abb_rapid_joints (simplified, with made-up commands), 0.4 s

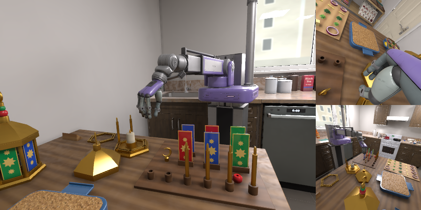R joints 1 93 109 -5 -55 7, 757 -8 1045, 3 -1 -100, 99 -12 3, 21, tips 15 29 122, 21 65 123, 4 66 123, -12 66 120, -27 68 108. Torso joints 711. Base. Camera 1231 412 1200, -76 -62 -19, -62 78 -6
MoveAbsJ [0.8,93.2,108.5,-5.2,-54.7,7.4], v10, fine, tool0;
g_MoveTo 21.4;
Set_thumb [15.1,29.1,121.9];
Set_index [20.9,65.3,123.1];
Set_middle [3.7,65.7,122.9];
Set_ring [-12.5,66.2,119.8];
Set_little [-27.4,67.6,108.1];
Set_torso [710.6];
Set_base [0.0,0.0,0.0];

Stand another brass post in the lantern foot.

MoveAbsJ [-7.2,92.5,152.9,-4.7,-54.8,7.0], v500, fine, tool0;
g_MoveTo 21.2;
Set_thumb [15.3,29.7,121.8];
Set_index [21.0,65.6,123.1];
Set_middle [3.7,66.6,122.8];
Set_ring [-12.5,66.3,119.8];
Set_little [-27.5,67.1,108.1];
Set_base [0.0,0.1,0.0];
